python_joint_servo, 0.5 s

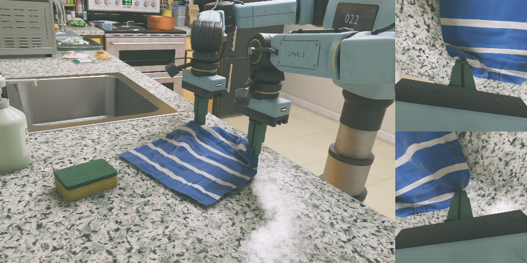R joints 80 20 -90 91 -99 86 -133, 451 -52 956, 0 0 -100, 41 -91 0, 2. L joints 84 35 -98 115 80 -82 105, 373 113 953, 0 0 -100, 41 -91 0, 3. Torso joints 343. Camera 684 697 1255, -27 -88 -39, -96 26 8
right.servo_j([1.396, 0.357, -1.576, 1.596, -1.736, 1.506, -2.315])
right.gripper.move(0.002)
left.servo_j([1.463, 0.608, -1.709, 2.011, 1.400, -1.432, 1.840])
left.gripper.move(0.003)
torso.move(0.343)

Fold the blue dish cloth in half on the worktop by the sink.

right.servo_j([1.402, 0.364, -1.571, 1.607, -1.731, 1.514, -2.312])
right.gripper.move(0.005)
left.servo_j([1.463, 0.609, -1.708, 2.012, 1.400, -1.433, 1.841])
left.gripper.move(0.006)
